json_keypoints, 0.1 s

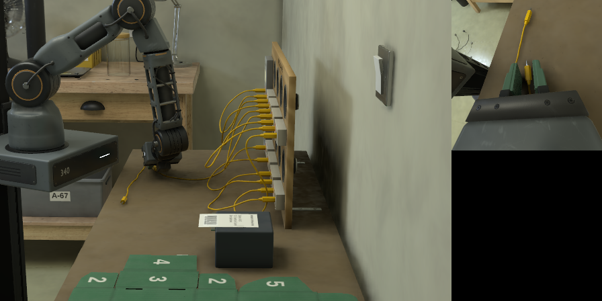R 262 249 27, -61 61 -51, 71 70 0, 23. Base. Camera 1282 -1488 568, -41 88 -25, 91 42 1
{"arm": {"points": [335.3, 175.7, 88.6, 247.1, 233.6, 27.5, 277.6, 263.9, 27.3]}, "base": [0.0, 0.0, 0.000]}

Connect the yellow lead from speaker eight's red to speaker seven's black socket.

{"arm": {"points": [333.9, 176.3, 81.5, 245.8, 234.3, 20.3, 276.4, 264.6, 20.2]}}
